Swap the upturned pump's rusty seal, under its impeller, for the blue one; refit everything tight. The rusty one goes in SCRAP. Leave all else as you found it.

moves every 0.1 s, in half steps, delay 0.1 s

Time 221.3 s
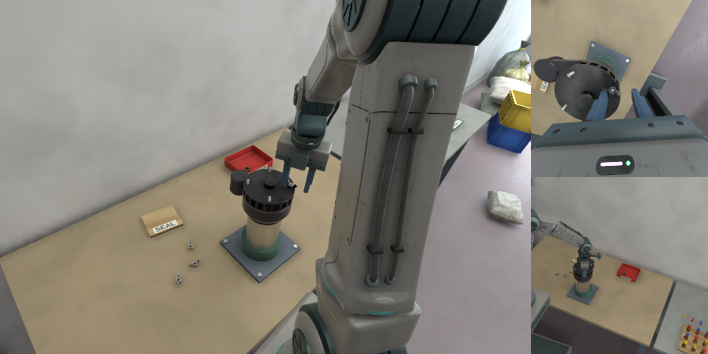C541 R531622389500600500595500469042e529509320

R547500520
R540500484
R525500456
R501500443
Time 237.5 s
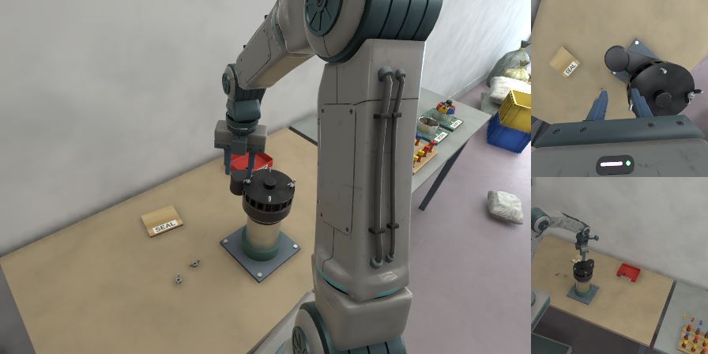C541 R498622394500600500600500493041e525512327

R515510454500476500500
R514510480498436500500
R515508507498424500500
R510506512500446500500
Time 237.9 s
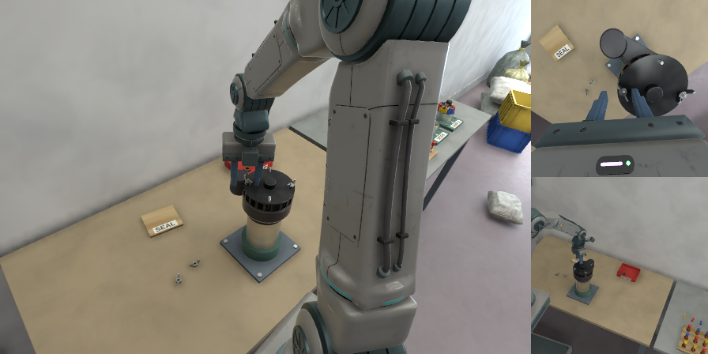C541 R502624389500600500597500526042e527511325

R504502503500476500460
R500498498500492500460
R500500502500500500479
hold
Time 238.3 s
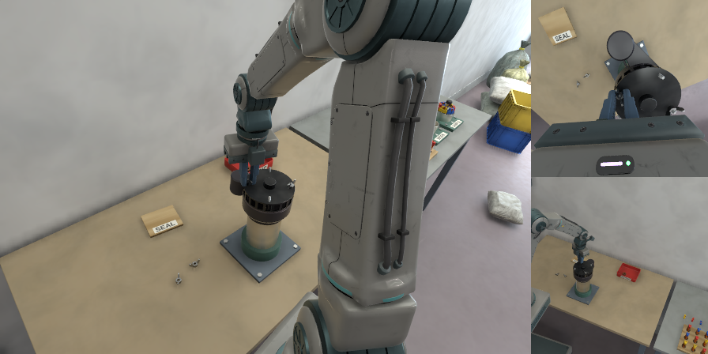C541 R502624389500600500593500537013e528511325

R500500502500528500500
R500500502500574500500
R500500502500612500500
R500500502500628500500
